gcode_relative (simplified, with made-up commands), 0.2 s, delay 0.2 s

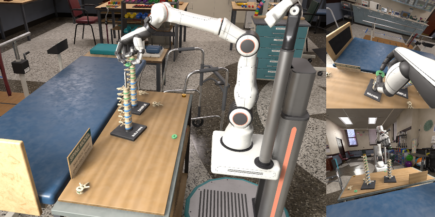R 620 34 416, 7 35 -93, 97 -24 -2, 11, tips 24 43 155, 25 87 157, 9 64 89, -14 61 80, -31 59 72. Base. Camera 231 1328 903, 15 -87 -48, -99 -17 0

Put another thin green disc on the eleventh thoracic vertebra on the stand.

G91 G1 X6.4 Y-20.9 Z-7.1 A-0.3 B-0.7 C-0.2 S0.0
